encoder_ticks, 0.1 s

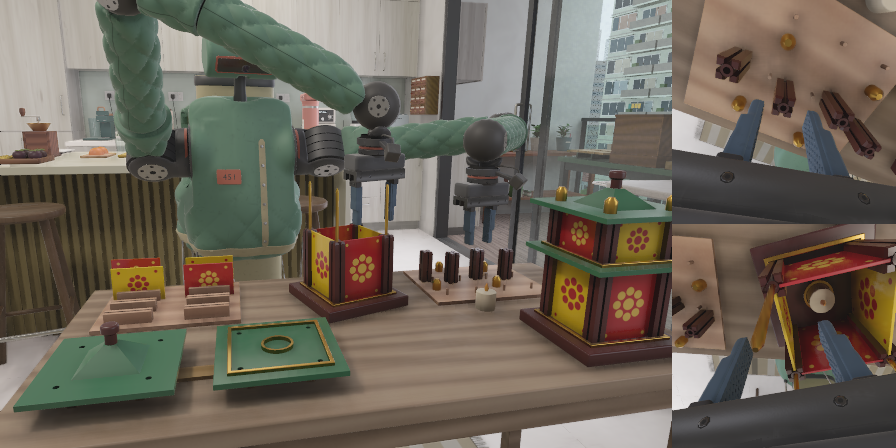R joints 130 2 -120 100 -48 62 61, 632 208 927, -4 1 -100, 24 -97 -2, 64. L joints 123 78 -119 122 97 -89 -129, 607 459 861, 0 0 -100, 15 -99 0, 39. Torso joints 460. Camera 1490 -108 1115, -94 26 -22, 27 96 1
3532,2075,683,3188,1507,2752,2746,64,3443,2931,695,3435,3147,1037,584,39,460

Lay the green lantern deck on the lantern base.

3550,2095,705,3175,1522,2790,2714,64,3443,2931,695,3435,3147,1037,585,39,460
